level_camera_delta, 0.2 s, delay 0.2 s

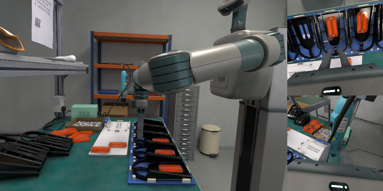R -128 150 1189, -76 58 -31, -37 1 93, 36. L -6 283 789, 0 100 0, 5 0 -100, 31. Base. Camera 328, 0 13 99, 100 -4 0

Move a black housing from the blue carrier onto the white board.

R501499501500500500490 L497469582500501500500 B500500500
